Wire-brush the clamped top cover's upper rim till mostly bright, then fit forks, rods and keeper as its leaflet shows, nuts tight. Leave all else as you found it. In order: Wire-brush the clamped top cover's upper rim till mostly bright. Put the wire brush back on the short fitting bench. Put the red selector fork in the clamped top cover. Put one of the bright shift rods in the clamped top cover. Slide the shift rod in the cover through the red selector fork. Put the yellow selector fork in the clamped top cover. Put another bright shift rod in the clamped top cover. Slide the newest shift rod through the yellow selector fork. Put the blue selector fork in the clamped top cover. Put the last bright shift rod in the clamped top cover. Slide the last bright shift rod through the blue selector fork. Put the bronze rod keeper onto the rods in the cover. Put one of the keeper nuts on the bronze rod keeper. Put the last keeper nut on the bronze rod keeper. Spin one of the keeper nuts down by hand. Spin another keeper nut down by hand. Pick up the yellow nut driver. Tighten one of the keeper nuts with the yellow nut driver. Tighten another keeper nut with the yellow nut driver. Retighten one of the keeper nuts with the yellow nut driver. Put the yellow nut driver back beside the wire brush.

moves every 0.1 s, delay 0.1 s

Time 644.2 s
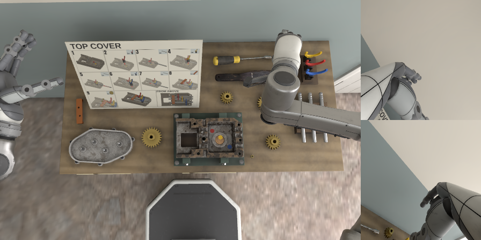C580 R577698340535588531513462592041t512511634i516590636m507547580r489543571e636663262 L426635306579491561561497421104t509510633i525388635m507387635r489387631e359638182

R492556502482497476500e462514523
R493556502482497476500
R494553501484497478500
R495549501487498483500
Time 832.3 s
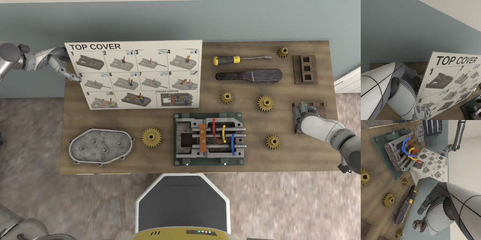C580 R596714297516568572402503520006t516535634i517567636m507547580r489544571e631702181 L413722331575550457483451415043t514479634i525419635m506420635r488419631e358658248

L467500489
L469499481
L477499475
L486499475
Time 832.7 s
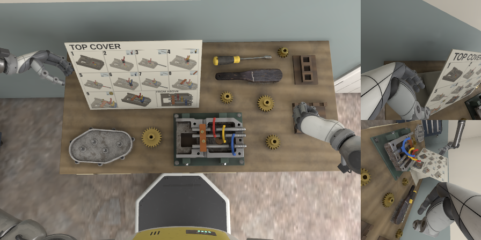C580 R596714297516568572402503520006t516535634i517567636m507547580r489544571e631702180 L399722327575550457483451415043t514479634i525419635m506420635r488419631e355657243

L493499484
hold
hold
hold
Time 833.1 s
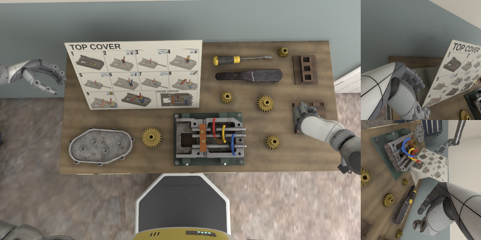C580 R596713297516568572402503520006t516535634i517567636m507547580r489544571e631702181 L395722320575550457483451414043t514479634i525419635m506420635r488419631e353655238

hold
hold
Lt501496500i501494501m500498501
Lt504475499i502476499m500487502r500493501
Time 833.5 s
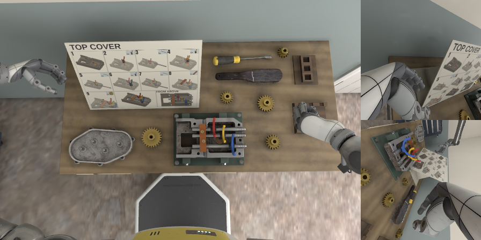C580 R596714297516568572402503520006t516535634i517567636m507547580r489544571e631702181 L395722321575550457483451415043t514479634i525419635m506420635r488419631e353655238

Lt510445488i503452490m500453500r499480501
Lt514429472i503444478m499431486r496446490
Lt512444471i502457476m498442480r494441482
Lt507468477m499462474r495455479
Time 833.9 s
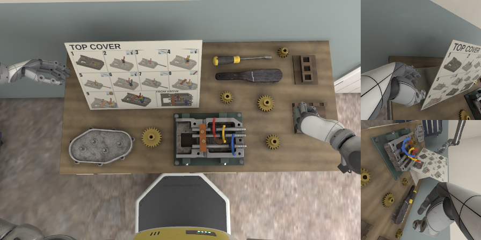C580 R596714297516568572402503520006t516535634i517567636m507547580r489544571e631702181 L395722321575550456483451415040t523428625i528372626m506372636r487393632e353655238

Lt502493495i500490491m499488490r497486491
Lt500500499i498500500m500498498r499496495
Lt498509502i492525519m499524516r500508505
Lt497523496i490562530m499580516r502552516
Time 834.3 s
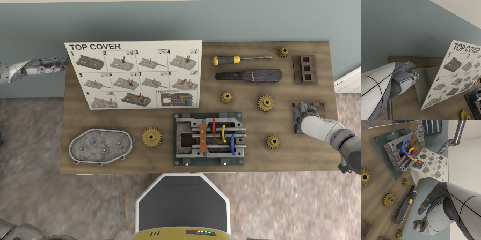C580 R596714297516568572402503520006t516535634i517567636m507547580r489544571e631702181 L395722321575550457483451415040t529400606i528349609m505339615r482352614e353655238

Lt494543486i492586521m501606478r506595493
Lt495542484i498571505m503581449r507589453
Li501538498m502533452r504548444
Lt500508490m501505479
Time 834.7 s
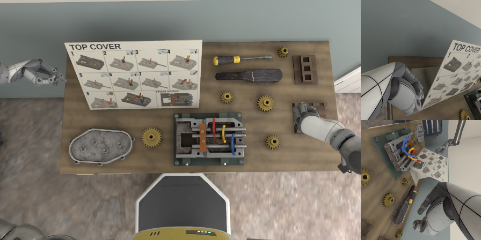C580 R596714297516568572402503520006t516535634i517567636m507547580r489544571e631702181 L395722321575550456483451415000t523442599i517430639m506448602r488447606e353655238

Lt500502496i500505499
Li500504499r500500497
L501499490t500501498m500500499
L501499476t500501498
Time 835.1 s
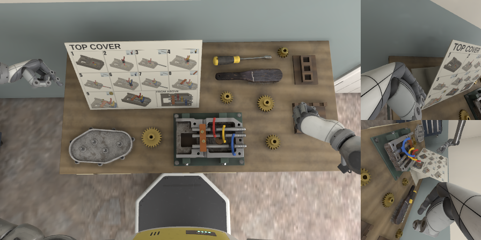C580 R596714297516568572402503520006t516535634i517567636m507547580r489544571e631702181 L395722321575550456483451415000t522451590i518446635m507453581r489457572e353655238

L502499462501501500500t500501498e488482473
L504498451502501500500
L517499455505504500500t500500499
L535501468510508501500
